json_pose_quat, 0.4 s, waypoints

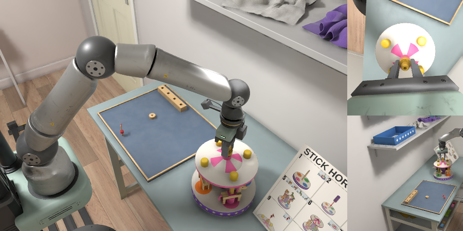R 532 -306 993, 0 0 -100, 92 40 0, 30. Camera 55 -749 1708, 40 63 -67, 83 -56 -3
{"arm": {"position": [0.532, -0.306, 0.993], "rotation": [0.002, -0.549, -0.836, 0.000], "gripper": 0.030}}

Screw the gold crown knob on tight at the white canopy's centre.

{"arm": {"position": [0.532, -0.306, 0.992], "rotation": [0.001, -0.866, -0.500, -0.001], "gripper": 0.001}}
